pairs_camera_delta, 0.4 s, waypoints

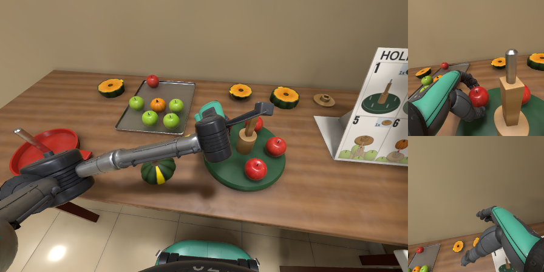R 381 -293 207, -68 10 73, 46 -71 53, 96, tips 15 -12 123, 21 106 124, 4 106 125, -13 107 122, -28 104 102. L 57 -36 486, 32 28 90, 35 85 -39, 46, tips 15 -16 124, 23 -77 125, 6 -77 126, -11 -43 56, -22 -42 51. Base. Head 4 44. Camera 432, -1 -62 -78

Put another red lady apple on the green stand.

R: position x=+0 y=+0 z=+0 rotation rx=+0.1 ry=+0.1 rz=+0.1 | L: position x=+0 y=+7 z=+8 rotation rx=+0.1 ry=-0.5 rz=-0.7 grip=-15 thumb thumb_x=+1 thumb_y=-15 thumb_z=-2 index index_x=-1 index_y=+7 index_z=-1 middle middle_x=+0 middle_y=+7 middle_z=-2 ring ring_x=+1 ring_y=+0 ring_z=+0 little little_x=+1 little_y=+1 little_z=+1 | base forward=+0 left=+0 turn_left=+0.0
